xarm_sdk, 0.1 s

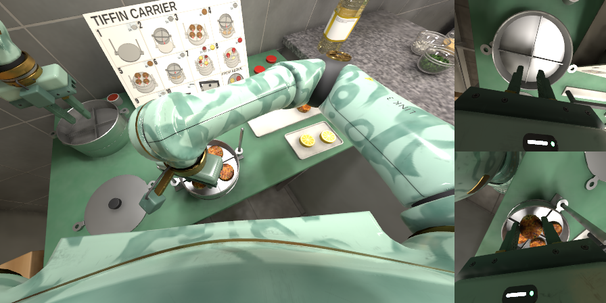R 272 54 74, 0 0 -100, 36 93 -1, 44. L 464 378 115, 0 0 -100, 37 -93 0, 29. Base. Camera 158 -5 436, 46 -4 -89, -8 -100 0
right.set_servo_cartesian([271.7, 53.5, 74.0, -179.7, -0.2, 158.8])
right.set_gripper_position(343)
left.set_servo_cartesian([464.3, 378.2, 114.8, 179.9, 0.0, 21.6])
left.set_gripper_position(221)
base.move(0.0, 0.0, 0.0)

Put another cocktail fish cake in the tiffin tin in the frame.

right.set_servo_cartesian([273.1, 53.7, 54.6, -179.7, -0.2, 158.8])
right.set_gripper_position(331)
